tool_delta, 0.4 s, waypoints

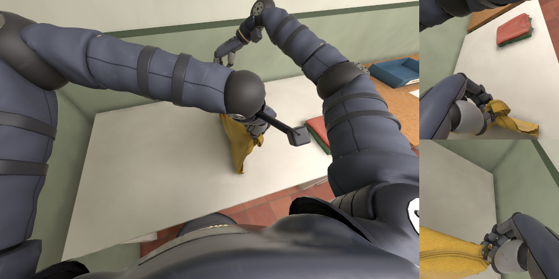R 58 328 562, 0 100 0, -99 0 11, 0, tips 17 48 121, 23 59 126, 4 54 124, -13 51 121, -28 53 109. L 135 337 244, 0 100 0, -73 0 -69, 0, tips 16 -46 122, 21 -61 126, 4 -58 124, -13 -54 121, -28 -56 110. Base. Head -13 55. Camera 597, 0 82 57, 100 0 0

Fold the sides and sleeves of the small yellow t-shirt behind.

R512534528500499500500t500509496i497486495m500498499r500500500l500502500 L494515524500501500500t500491496i499513496m500502499r500498500l500500500
